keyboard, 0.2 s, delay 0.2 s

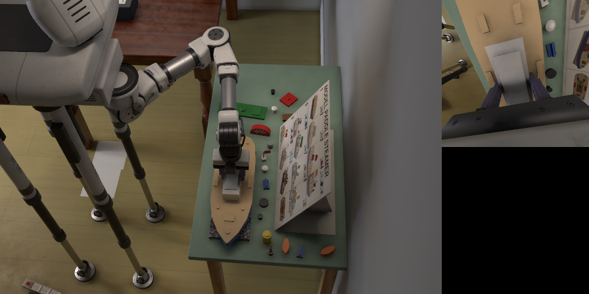R -61 1434 910, 0 100 0, 99 0 -10, 54. Base. Camera 1528, -6 81 58, 100 7 0

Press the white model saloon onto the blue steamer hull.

> f4 x11
